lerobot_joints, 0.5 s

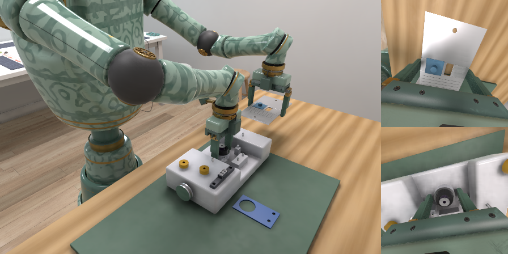R joints 76 17 -101 86 99 -88 119, 443 -55 60, 0 0 -100, 34 94 0, 59. L joints 54 15 -42 72 89 -131 -28, 543 159 118, 0 -1 -100, 94 -34 0, 106. Torso joints 400. Base. Camera 561 -682 513, -28 82 -51, 95 32 0
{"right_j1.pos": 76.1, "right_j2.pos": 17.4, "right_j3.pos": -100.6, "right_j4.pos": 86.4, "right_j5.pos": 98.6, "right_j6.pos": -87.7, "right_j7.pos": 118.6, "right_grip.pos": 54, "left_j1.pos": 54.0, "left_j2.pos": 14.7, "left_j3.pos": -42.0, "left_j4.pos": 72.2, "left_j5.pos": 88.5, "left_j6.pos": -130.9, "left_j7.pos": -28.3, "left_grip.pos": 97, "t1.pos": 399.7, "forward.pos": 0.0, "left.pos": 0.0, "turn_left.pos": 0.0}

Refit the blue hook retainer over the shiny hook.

{"right_j1.pos": 82.8, "right_j2.pos": 20.9, "right_j3.pos": -98.8, "right_j4.pos": 91.5, "right_j5.pos": 106.3, "right_j6.pos": -92.8, "right_j7.pos": 120.3, "right_grip.pos": 59, "left_j1.pos": 54.1, "left_j2.pos": 14.7, "left_j3.pos": -42.0, "left_j4.pos": 72.1, "left_j5.pos": 88.6, "left_j6.pos": -131.0, "left_j7.pos": -28.2, "left_grip.pos": 86, "t1.pos": 399.8, "forward.pos": 0.0, "left.pos": 0.0, "turn_left.pos": 0.0}
